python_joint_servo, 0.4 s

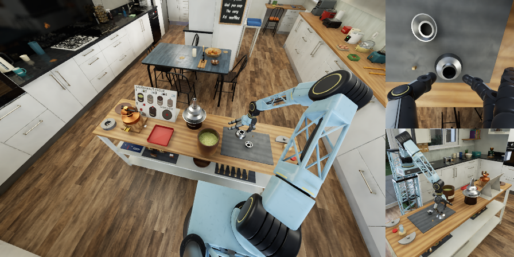R joints 26 59 29 95 -40 36 -66, 756 -55 88, 0 4 -100, 0 100 4, 60, tips 0 -43 176, 30 121 160, 0 40 178, -30 123 158. Torso joints 712. Base. Camera 12 220 995, 58 14 -80, 23 -97 0
arm.servo_j([0.450, 1.036, 0.500, 1.664, -0.691, 0.626, -1.158])
arm.gripper.move(0.060)
arm.move_thumb(0.000, -0.043, 0.176)
arm.move_index(0.030, 0.121, 0.160)
arm.move_middle(0.000, 0.040, 0.178)
arm.move_ring(-0.030, 0.123, 0.158)
torso.move(0.712)
base.move(0.000, 0.000, 0.000)

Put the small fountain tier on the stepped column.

arm.servo_j([0.432, 1.079, 0.472, 1.648, -0.707, 0.590, -1.148])
arm.gripper.move(0.047)
arm.move_thumb(0.000, -0.036, 0.176)
arm.move_index(0.030, 0.124, 0.157)
arm.move_middle(0.000, 0.033, 0.178)
arm.move_ring(-0.030, 0.125, 0.157)
